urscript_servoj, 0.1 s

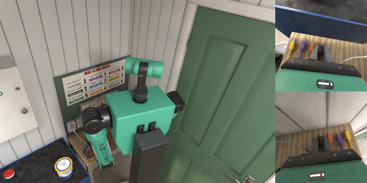R joints 16 -2 -12 59 -42 -74 95, 586 -286 16, 21 -63 -75, -94 -33 1, 22. L joints -3 -10 -2 79 -48 -95 117, 381 284 18, -22 63 -74, 94 33 0, 22. Torso joints 931. Base. Camera -586 339 1342, 72 -36 -59, -39 -92 9
servoj([0.2738, -0.0417, -0.2159, 1.0239, -0.7346, -1.2971, 1.6585]) # right
rq_move(205) # right
servoj([-0.0519, -0.1665, -0.0436, 1.3852, -0.8379, -1.6605, 2.0349]) # left
rq_move(205) # left
set_torso([0.931])
set_base([0.000, 0.000, 0.0000])

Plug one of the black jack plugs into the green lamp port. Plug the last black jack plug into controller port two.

servoj([0.2743, -0.0427, -0.2161, 1.0233, -0.7349, -1.2981, 1.6583]) # right
rq_move(255) # right
servoj([-0.0545, -0.1675, -0.0425, 1.3892, -0.8335, -1.6555, 2.0352]) # left
rq_move(255) # left
set_base([0.000, 0.000, -0.0001])
